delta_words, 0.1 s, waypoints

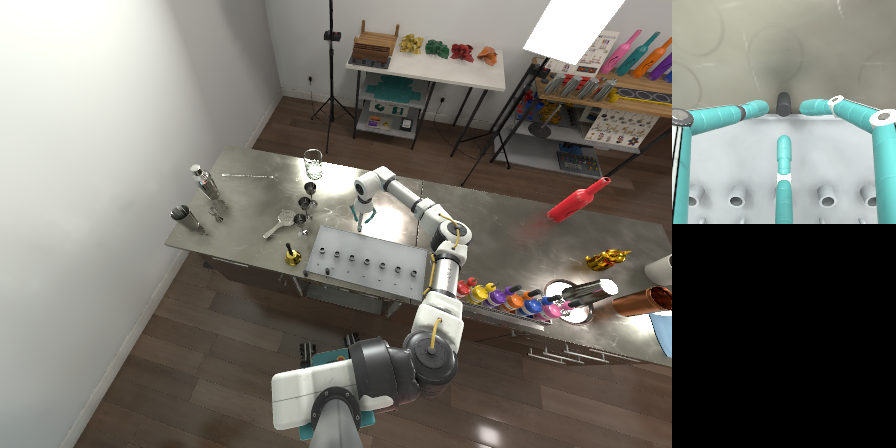R 114 1067 613, 0 100 0, 71 0 -71, 36, tips 0 -24 200, 21 12 199, -21 12 200. Base. Camera 1145, 0 87 50, 100 0 0

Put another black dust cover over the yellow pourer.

R right 0 cw 1 open 1t500499500i500500500m500500500 B500500500
